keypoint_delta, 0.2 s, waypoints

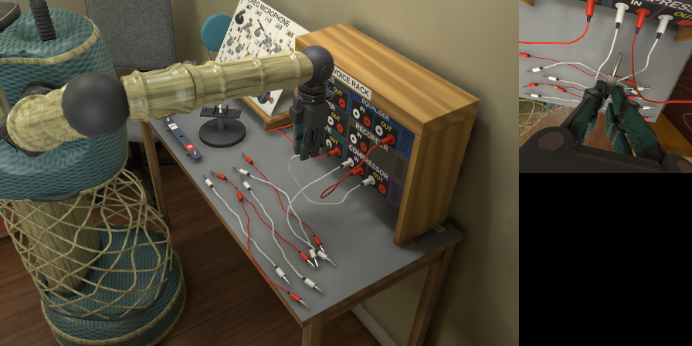R 98 784 1015, -3 100 -1, 44 1 -90, 13. Camera 1827, -2 65 76, 100 3 0

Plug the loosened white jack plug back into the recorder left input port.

R539510522507500487499499513
